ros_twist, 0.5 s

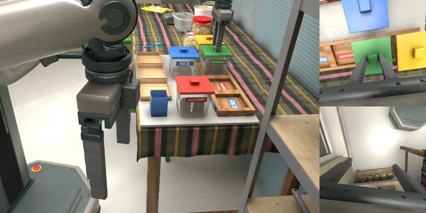R 547 -442 245, 0 0 -100, 0 100 0, 128. L 728 446 149, -1 0 -100, -26 96 0, 39. Base. Camera 682 -825 607, -12 84 -52, 98 17 4

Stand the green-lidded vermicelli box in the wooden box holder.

right_twist: {linear: {x: 0.001, y: 0.000, z: 0.000}, angular: {x: 0.00, y: 0.00, z: 0.00}}
right_gripper: {position: 0.128}
left_twist: {linear: {x: -0.023, y: -0.005, z: 0.065}, angular: {x: 0.00, y: 0.00, z: 0.00}}
left_gripper: {position: 0.040}
cmd_vel: {linear: {x: 0.000, y: 0.000}, angular: {z: 0.000}}
